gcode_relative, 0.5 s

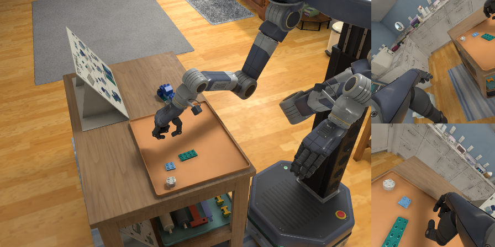R 609 -186 67, -1 0 -100, 96 -28 -1, 12, tips 18 28 106, 18 66 108, 7 44 74, -10 41 66, -21 39 60. L 382 239 180, 0 0 -100, -100 0 0, 96, tips 15 12 123, 21 -106 124, 4 -106 125, -13 -107 122, -28 -104 102. Camera 1009 638 920, -38 -65 -65, -84 53 -5

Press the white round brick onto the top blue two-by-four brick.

T1 G91 G1 X52.7 Y98.3 Z-3.4 A0.2 B-0.4 C-6.1 S11.8
T2 G91 G1 X0.0 Y0.4 Z-0.1
